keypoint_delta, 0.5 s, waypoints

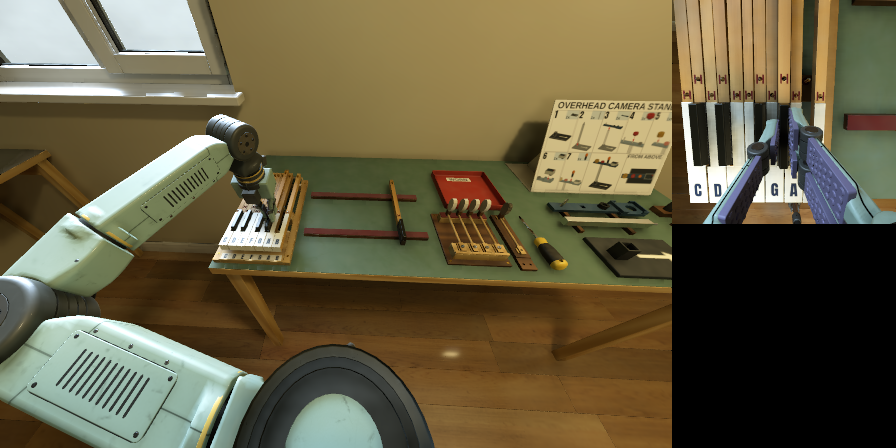R -189 437 458, 2 98 20, 100 -1 -4, 9. Camera 519, 0 73 69, 100 0 0

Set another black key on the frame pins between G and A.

R500505505508502491491502492
